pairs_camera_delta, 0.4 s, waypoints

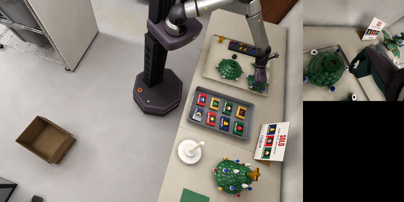R 693 -115 1231, -5 41 91, 23 89 -39, 2, tips 15 34 124, 16 57 125, 7 45 63, -10 43 56, -22 42 51. Base. Camera 1953, 5 -41 -91

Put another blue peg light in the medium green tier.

position x=+0 y=+8 z=+18 grip=-2 thumb thumb_x=+2 thumb_y=+14 thumb_z=-4 index index_x=+2 index_y=-14 index_z=-5 middle middle_x=+0 middle_y=-1 middle_z=+0 ring ring_x=+0 ring_y=+0 ring_z=+0 little little_x=+0 little_y=+0 little_z=+0 | base forward=+0 left=+0 turn_left=+0.0
